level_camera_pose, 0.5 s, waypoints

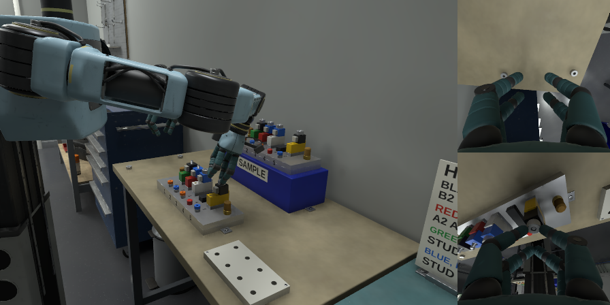R -25 318 798, -37 93 -5, 14 0 -99, 15, tips 18 -15 130, 19 16 131, -19 7 127, -19 -6 127. L -256 297 1206, 0 100 0, -80 0 -60, 32, tips 18 24 131, 19 -24 131, -19 -24 131, -19 24 131. Base. Camera 1288, 1 30 95, 100 -2 0
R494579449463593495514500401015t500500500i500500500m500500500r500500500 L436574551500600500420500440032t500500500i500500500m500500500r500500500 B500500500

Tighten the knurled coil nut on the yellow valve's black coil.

R496580453485593534409500459000t500509497i500485495m500495498r500505498 Lr500501500
